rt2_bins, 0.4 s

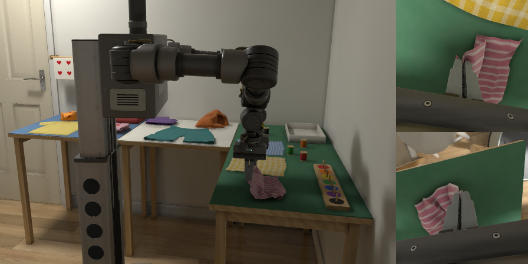R 451 -115 852, 0 0 -100, -99 15 0, 2. L 489 84 831, 0 0 -100, 99 -14 0, 3. Base. Camera 315 -1356 1332, -3 97 -25, 100 4 1

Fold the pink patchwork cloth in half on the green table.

0 103 132 106 128 128 128 255 104 132 108 127 129 128 242 128 128 128
